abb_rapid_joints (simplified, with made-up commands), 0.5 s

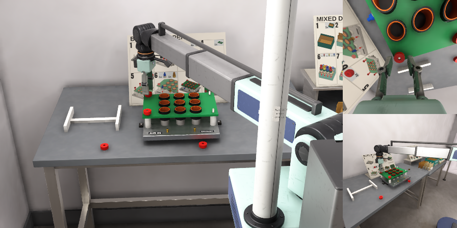R joints -29 91 222 222 0 -90 138, 840 439 128, 0 0 -100, -94 33 0, 38. Torso joints 698. Camera -847 385 923, 88 -2 -48, -4 -100 -3
MoveAbsJ [-29.1,90.5,221.6,221.6,0.0,-90.4,138.2], v10, fine, tool0;
g_MoveTo 37.9;
Set_torso [697.8];

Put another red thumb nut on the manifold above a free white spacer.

MoveAbsJ [-33.0,90.9,207.8,207.8,0.0,-90.7,106.8], v150, fine, tool0;
g_MoveTo 40.9;
